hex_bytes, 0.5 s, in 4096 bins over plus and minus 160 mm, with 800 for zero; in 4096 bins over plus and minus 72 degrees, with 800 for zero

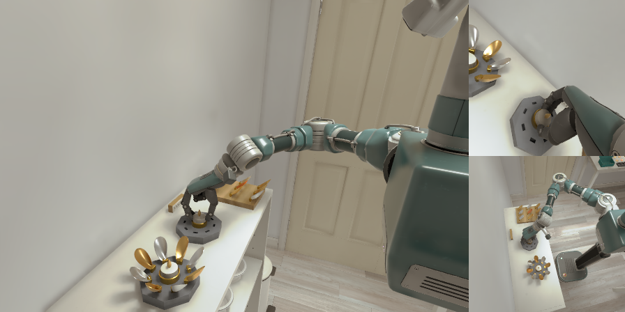R -72 440 671, -3 100 0, -99 -3 15, 29, tips 15 24 124, 24 68 125, 6 68 125, -10 42 56, -22 42 51. Camera 490, 2 36 93, 100 -6 0

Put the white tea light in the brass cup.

8018017EB800800800A167F874A82080786C81080187D81B800800800800800800
